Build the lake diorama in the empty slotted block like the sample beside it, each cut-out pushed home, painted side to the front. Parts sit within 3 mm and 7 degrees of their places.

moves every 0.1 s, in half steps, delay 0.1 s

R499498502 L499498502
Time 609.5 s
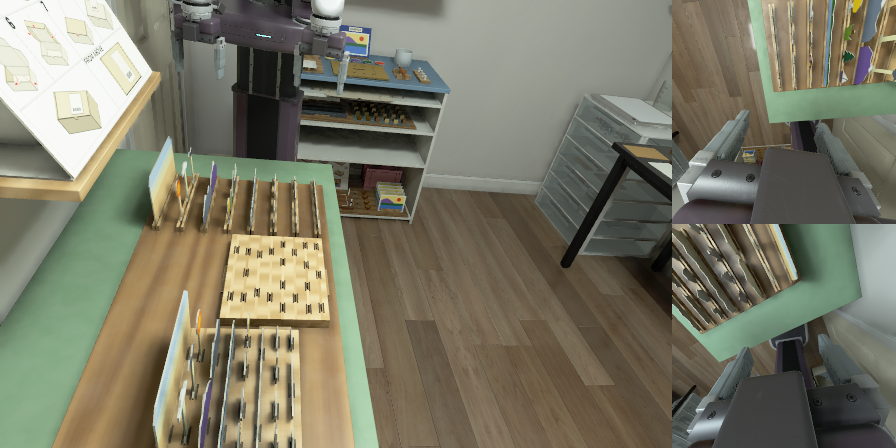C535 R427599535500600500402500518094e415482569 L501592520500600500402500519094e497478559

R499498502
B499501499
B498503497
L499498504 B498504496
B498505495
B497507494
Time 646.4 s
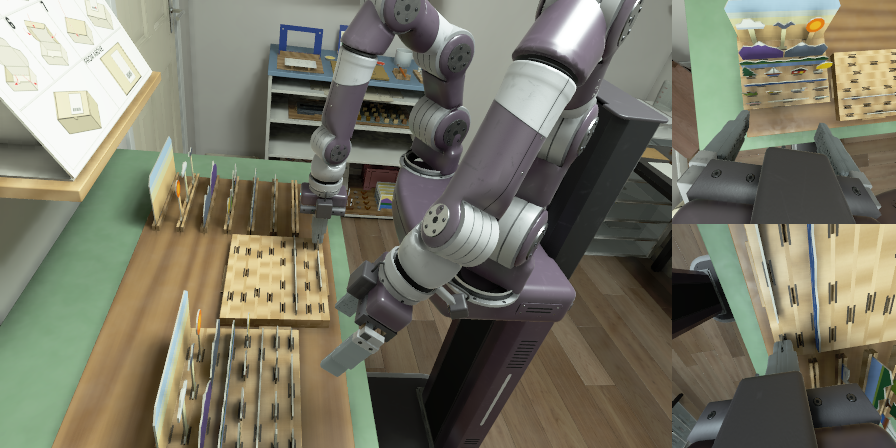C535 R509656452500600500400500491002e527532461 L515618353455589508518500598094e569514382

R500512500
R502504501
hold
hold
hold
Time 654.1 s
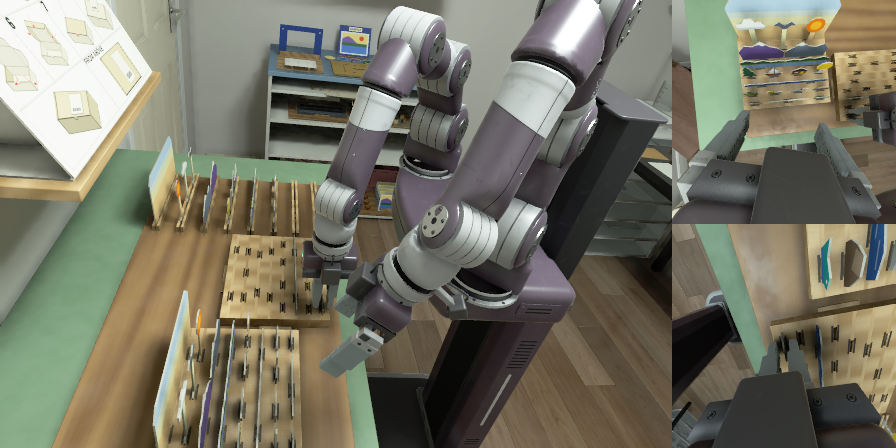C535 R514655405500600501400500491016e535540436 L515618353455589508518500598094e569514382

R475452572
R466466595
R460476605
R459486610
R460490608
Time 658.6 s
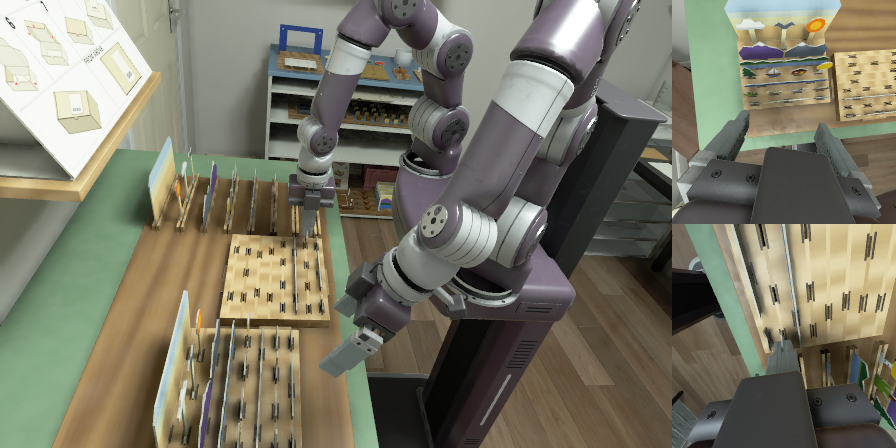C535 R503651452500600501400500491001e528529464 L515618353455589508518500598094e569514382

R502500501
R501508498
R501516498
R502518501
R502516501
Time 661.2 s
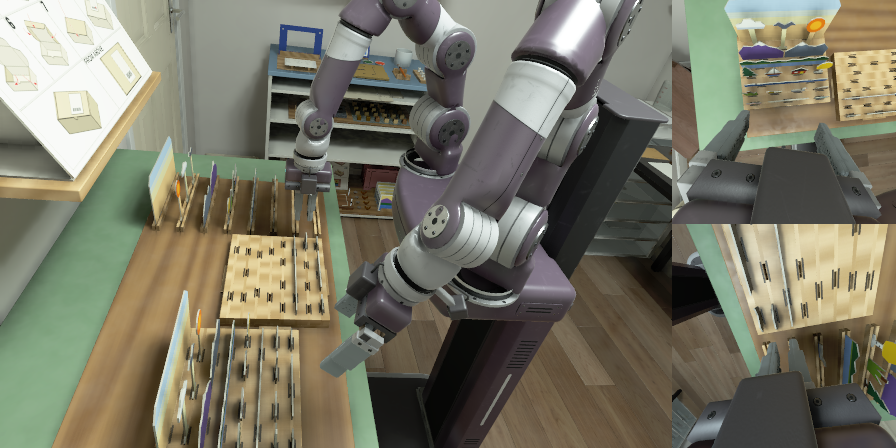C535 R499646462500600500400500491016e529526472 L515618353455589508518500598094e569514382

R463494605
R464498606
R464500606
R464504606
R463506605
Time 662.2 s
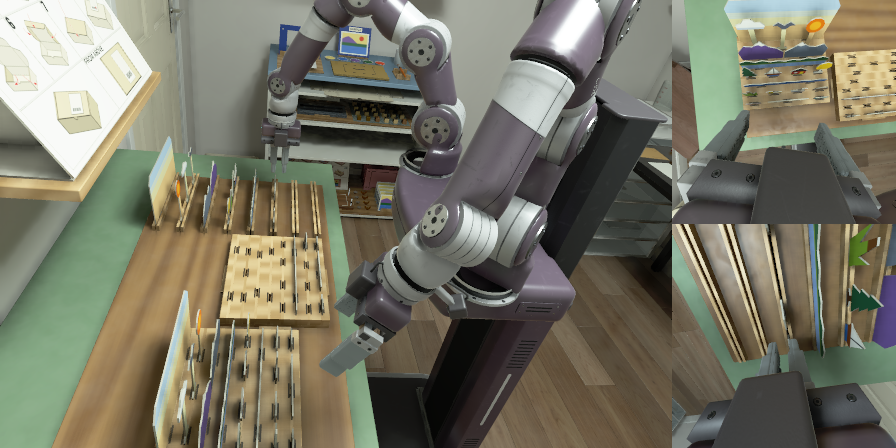C535 R480649514501600499400501491016e518535501 L515618353455589508518500598094e569514382

R498554513
R501534503
hold
R503500499502500501500
hold
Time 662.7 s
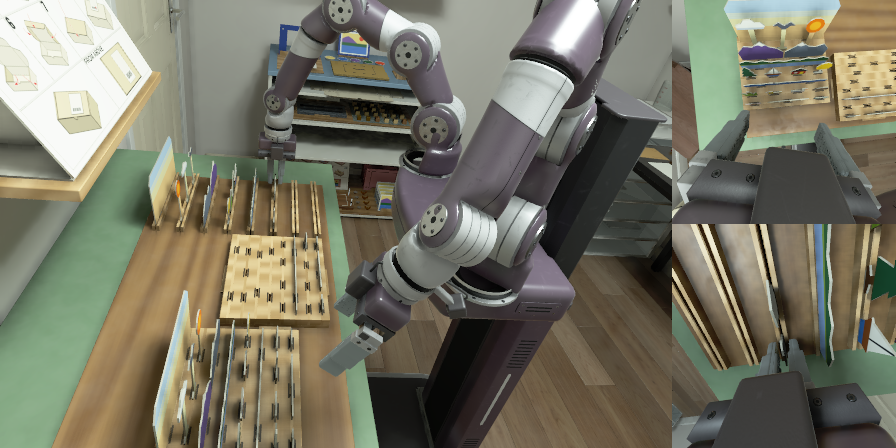C535 R478660518501600500400501491016e512543505 L514618353455589508518500598094e569514382

hold
hold
hold
R501498498
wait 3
R503498499500500500484
hold
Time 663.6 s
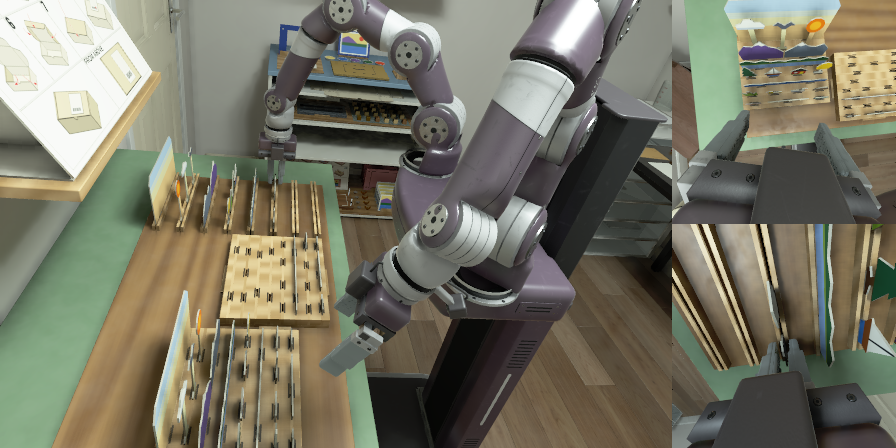C535 R478660518500600501400501491016e512543505 L515618353455589508518500598094e569514382

hold
hold
R501486498
R501464498
R502438497
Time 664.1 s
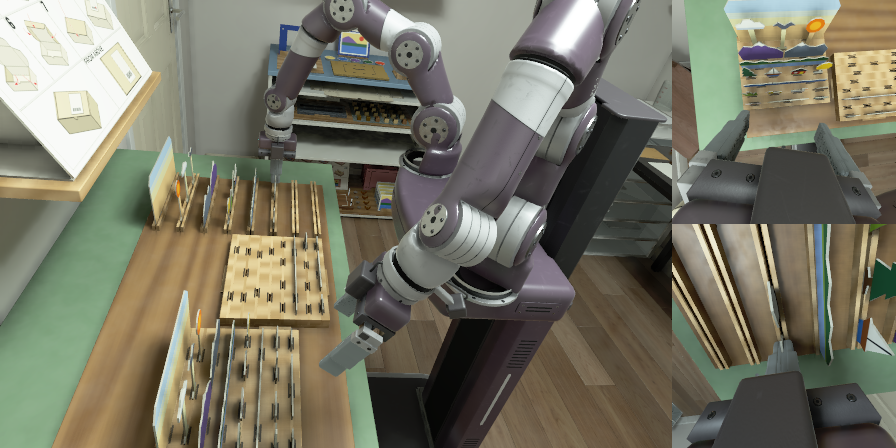C535 R478659518501600501400501491002e512542505 L514618353455589508518500598094e569514382

R505418492
R511420469
R520442432
R526466405
R530480395
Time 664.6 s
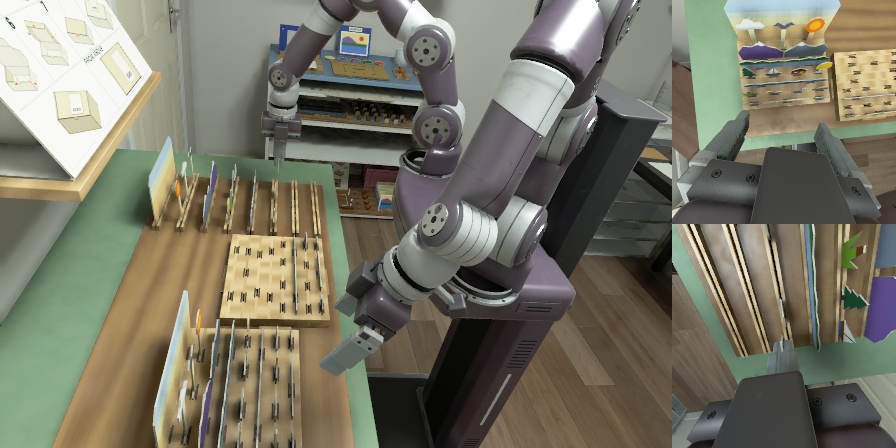C535 R481642509500600501400500491002e522530498 L515618353455589508518500598094e569514382

R531488394
R531492394
R530494393
R530496393
R531498394
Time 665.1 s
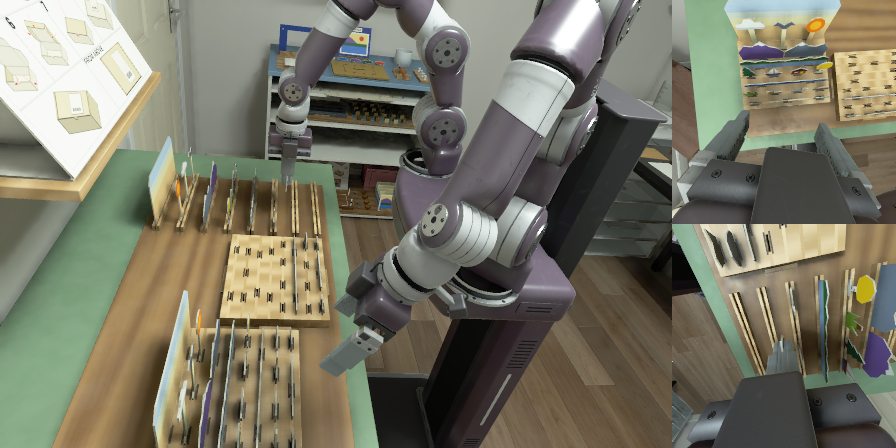C535 R488639482500600502400500491002e528525483 L515618353455589508518500598094e569514382

R531500394
R530502395
R528504394
R530506393
R530508393
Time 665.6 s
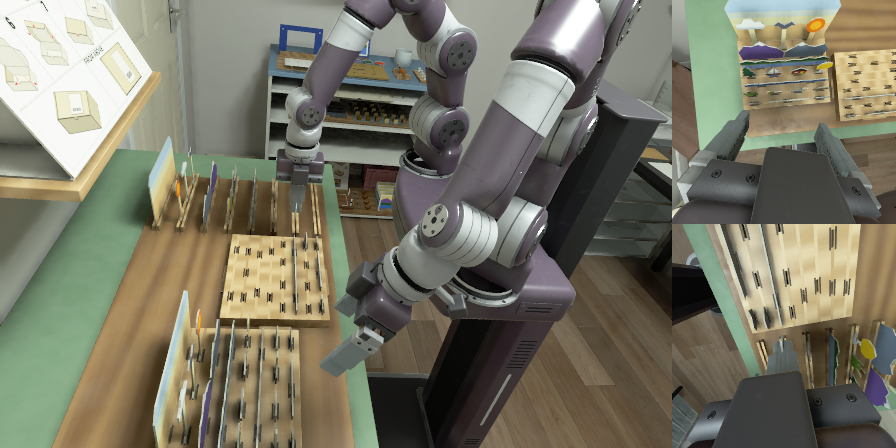C535 R496640454500600502400500491002e532524470 L515618353455589508518500598094e569514382

R531510394
R530514395
R529520397
R527526403
R523534422
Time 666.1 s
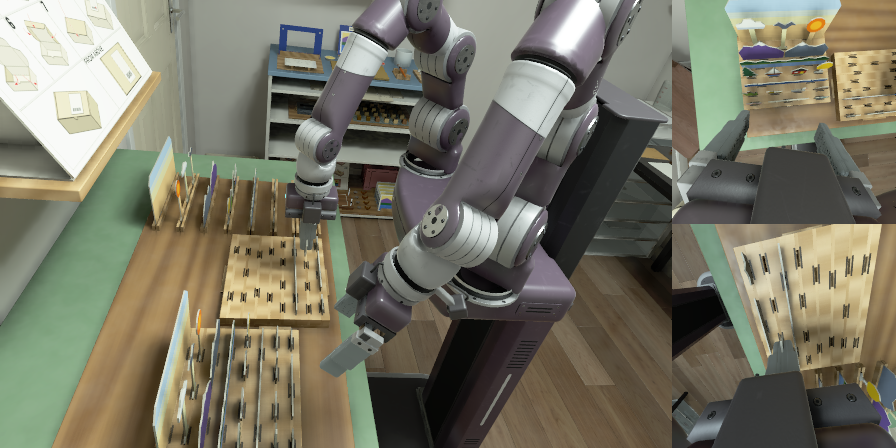C535 R504644428500600502400500491002e533528455 L515618353455589508518500598094e569514382

R513542454
R506536480
R503520495
hold
hold
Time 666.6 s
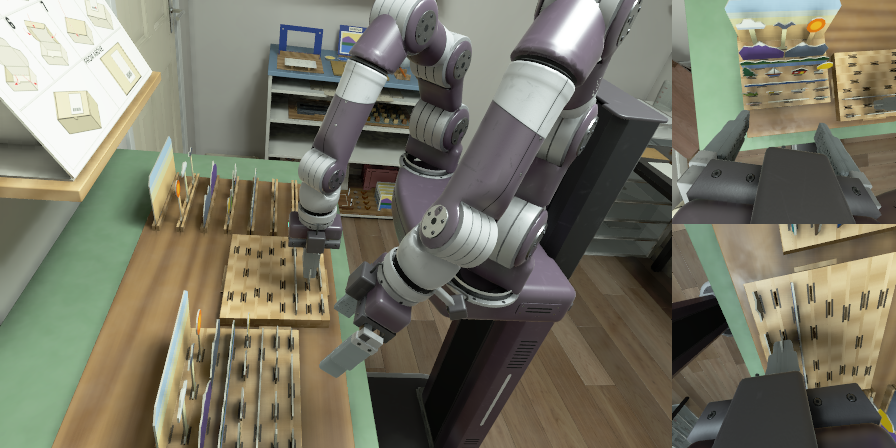C535 R506651419500600501400500491002e532535445 L515618353455589508518500598094e569514382

hold
R500506500
R500514500
R501518503
R502518504
R501518503
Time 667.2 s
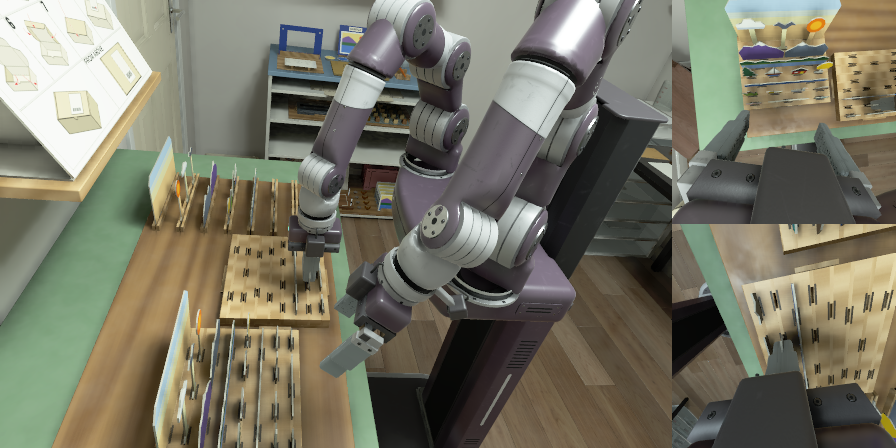C535 R506654418500600501400500491002e530537444 L515618353455589508518500598094e569514382

R502518501
R502520501
R502520501
R502510501500500500500
R502504501
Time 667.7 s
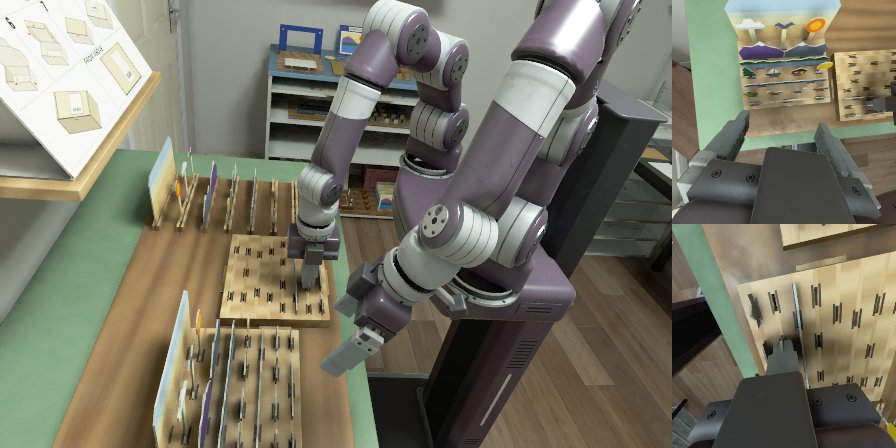C535 R506658419500600501400500491002e529539442 L515618353455589508518500598094e569514382

R502502501
hold
hold
R502502501500500500514
hold
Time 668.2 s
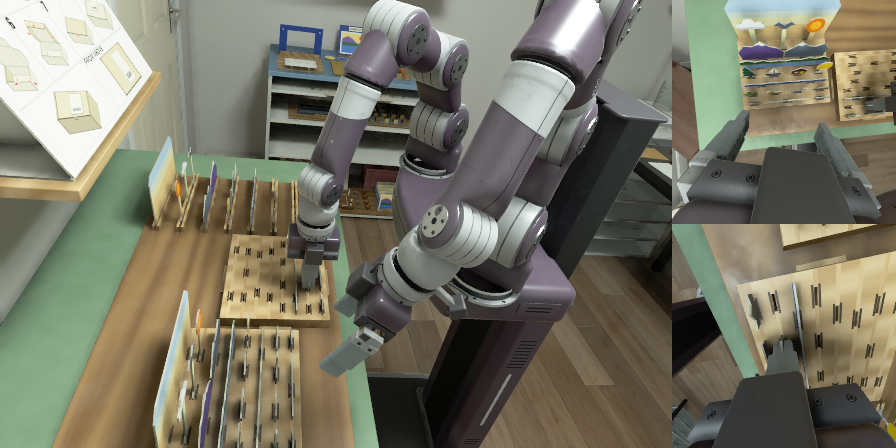C535 R506658419500600501400500491002e529539443 L515618353455589508518500598094e569514382

hold
hold
R501494503
R501474503
R498452506
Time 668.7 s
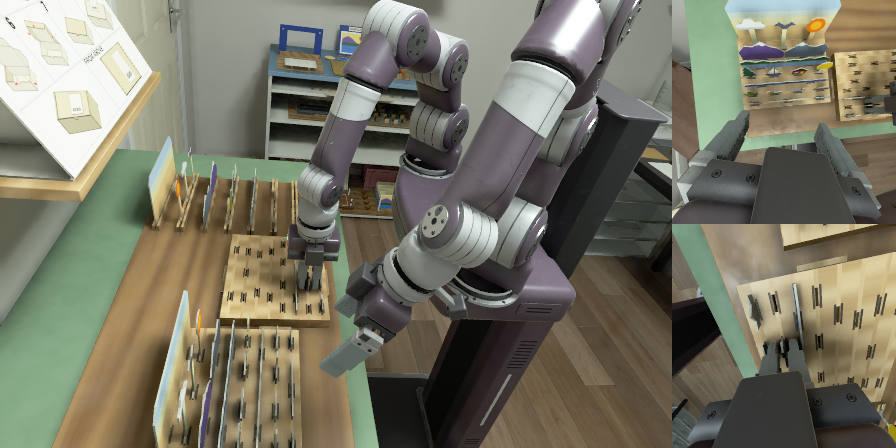C535 R506658419500600501400500491016e530538443 L515618353455589508518500598094e569514382

R490440527
R479438553
R469452577
R460468594
R458484601
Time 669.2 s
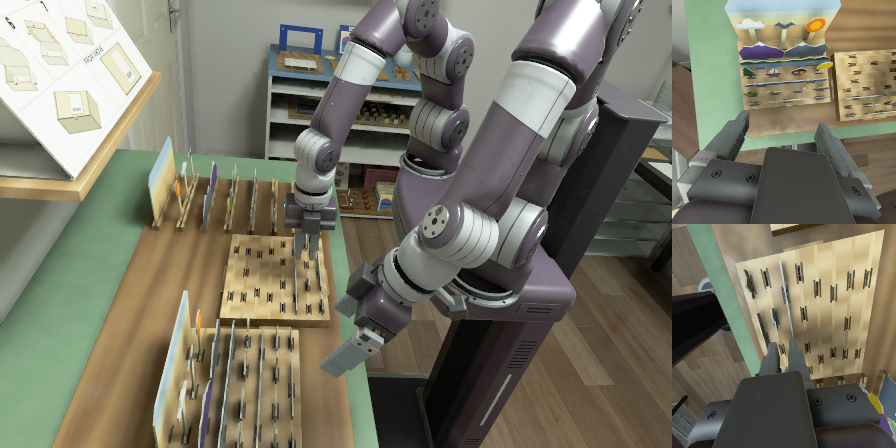C535 R502645428500600501400500491016e532530453 L515618353455589508518500598094e569514382

R458492604
R457498603
R457504603
R457512603
R460520601
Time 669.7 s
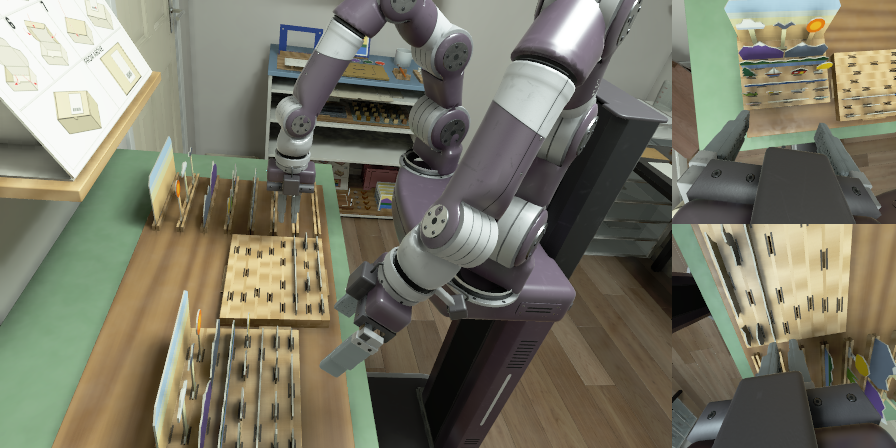C535 R490643453501600500400501491016e527528468 L515618353455589508518500598094e569514382

R468540582
R476560558
R488566533
R497556512
R501534503
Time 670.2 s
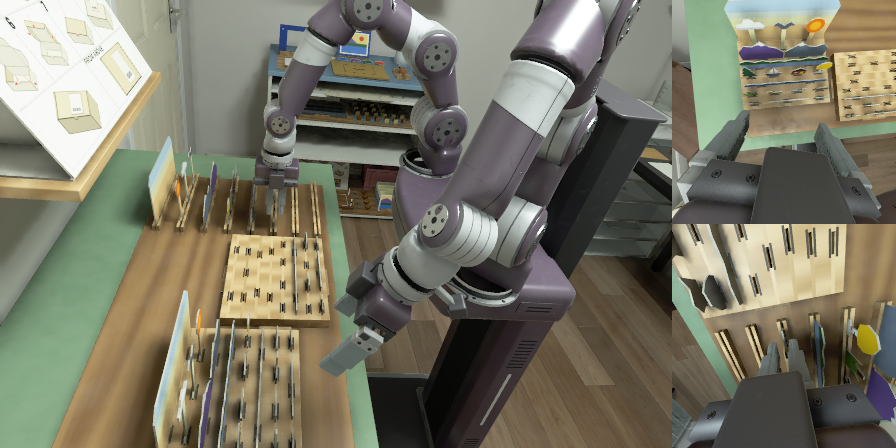C535 R483654471501600500400501491016e516536476 L515618353455589508518500598094e569514382

hold
hold
hold
R503498499500500500484
hold
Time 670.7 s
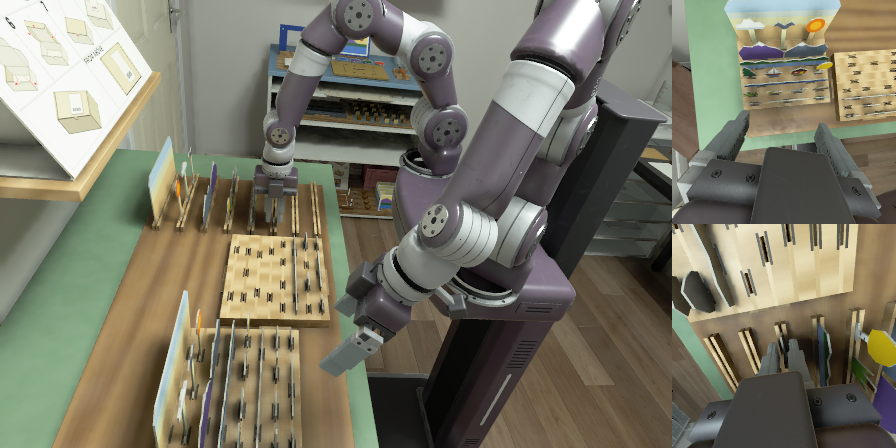C535 R483659472500600501400500491015e513539476 L515618353455589508518500598094e569514382

hold
R502500501
R502486501
R502464501
R508444488
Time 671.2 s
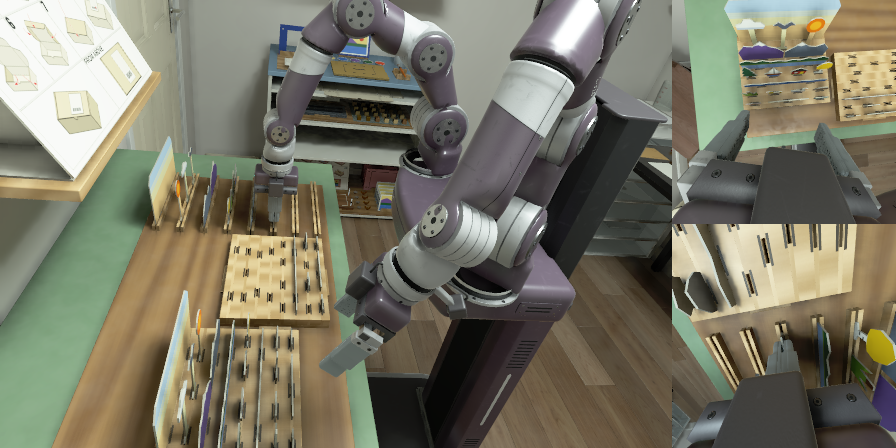C535 R483657472500600501400501491002e514538476 L514618353455589508518500598094e569514382

R521434468
R537442443
R547460421
R555478409
R558490404
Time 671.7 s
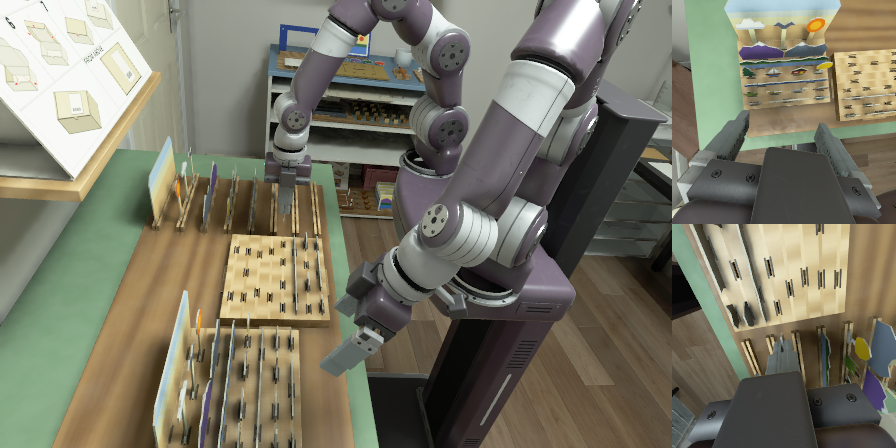C535 R490644459500600502400500491002e525528471 L515618353455589508518500598094e569514382

R557502406
R556510407
R546522425
R530534455
R513532480
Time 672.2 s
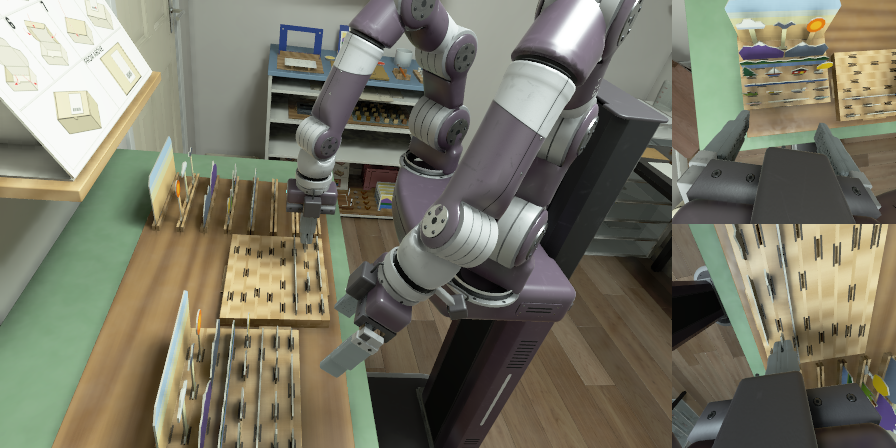C535 R503646437500600502400500491002e532528458 L515618353455589508518500598094e569514382

R506518494
hold
R502500501
hold
R502504501
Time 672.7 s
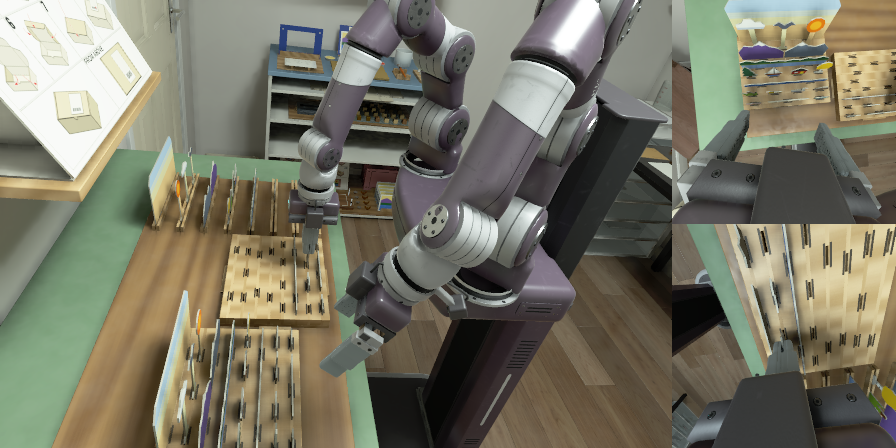C535 R504650435500600501400500491002e531531455 L515618353455589508518500598094e569514382

R502512501
R502516501
R500518500e484508487 Le500502500
R500516500
R501518503
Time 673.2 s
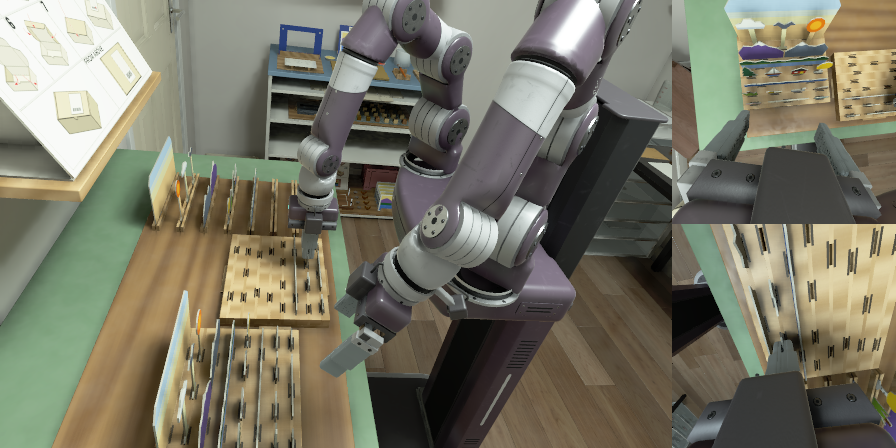C535 R504653435500600501400501491002e529533453 L515618353455589508518500598094e569514382

R501524503
R502530501
R502516501
R502506501
R502504501
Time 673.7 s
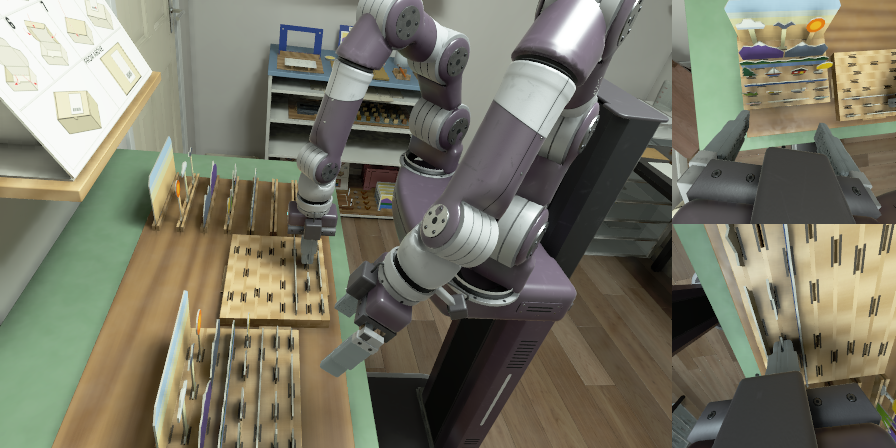C535 R504656435500600501400500491002e526535452 L515618353455589508518500598094e569514382

hold
hold
hold
R502504501500500500514
hold
hold
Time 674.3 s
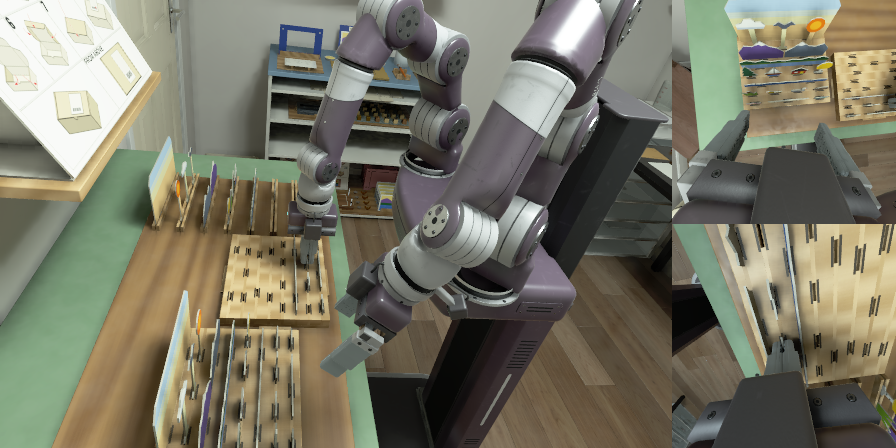C535 R505657435500600501400500491016e526535452 L515618353455589508518500598094e569514382

hold
R502484501
R502460501
R496440514
R489432538
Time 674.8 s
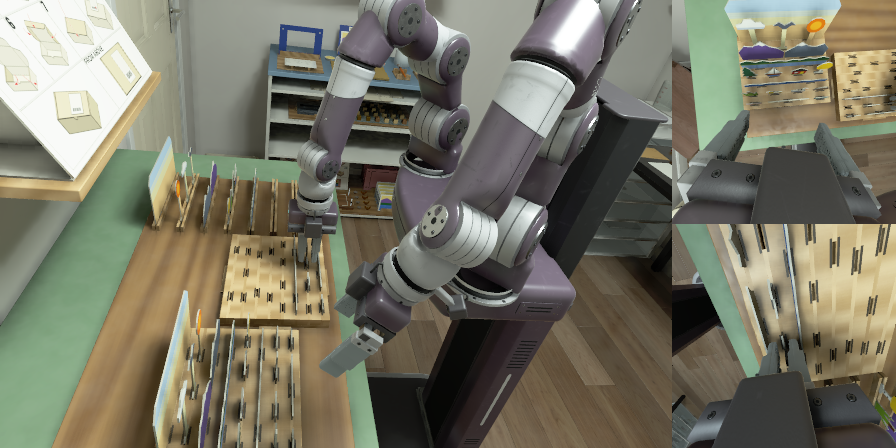C535 R504654435500600501400500491016e528533453 L515618353455589508518500598094e569514382

R479440565
R471460588
R465480601
R462490606
R462496609
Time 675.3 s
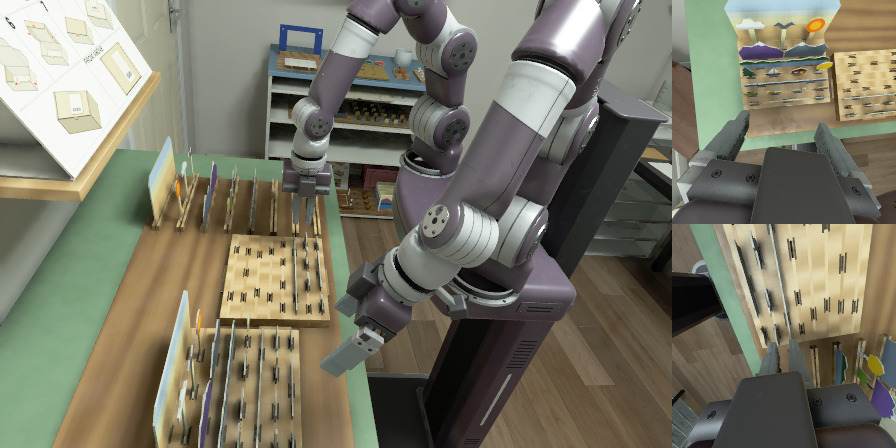C535 R498641452500600500400500491016e531525467 L515618353455589508518500598094e569514382

R464500610
R464506610
R464508610
R462514609502500501500
R462520609
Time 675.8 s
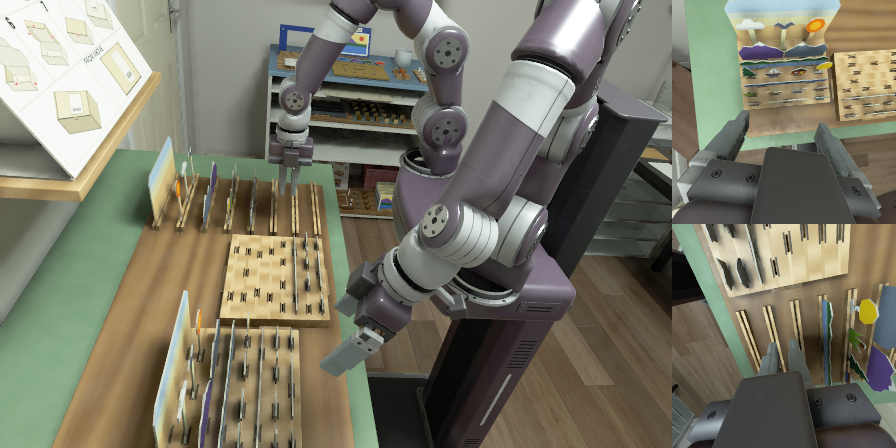C535 R488642479501600500400501491016e526526481 L515618353455589508518500598094e569514382

R466534600
R471552584
R482562557
R491562528
R500546507
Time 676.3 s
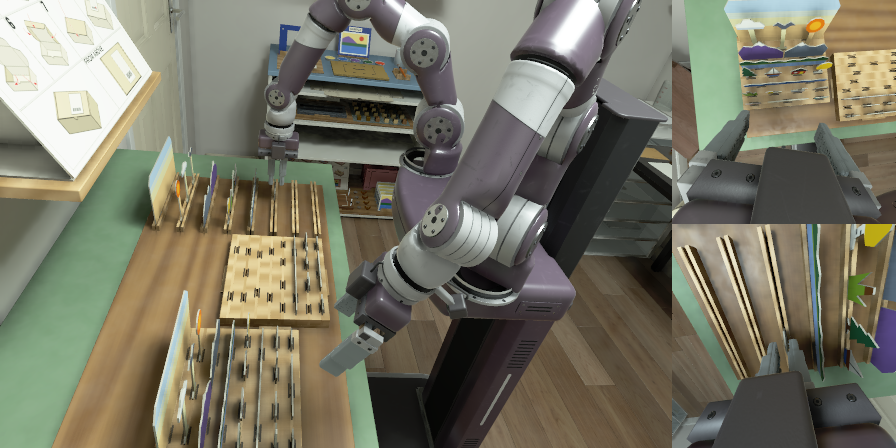C535 R480652502501600500400501491016e516535494 L515618353455589508518500598094e569514382

R503522499
hold
hold
hold
R502500501500500500484
